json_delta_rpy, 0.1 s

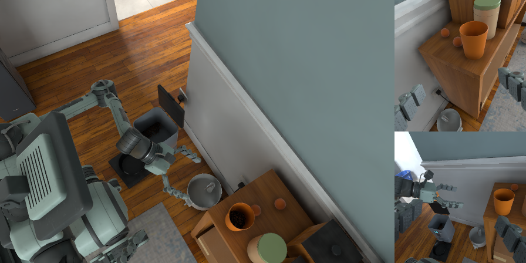R 314 -301 1001, 80 48 -37, 32 -85 -41, 116. L 508 -164 843, 52 -66 -54, -77 -64 5, 116. Camera 296 -342 1757, 31 31 -90, 84 -54 10

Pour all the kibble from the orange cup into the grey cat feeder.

{"left": {"position": {"x": 2.6, "y": -21.7, "z": -1.7}, "rotation": {"roll": 1.0, "pitch": -0.1, "yaw": 0.5}}}
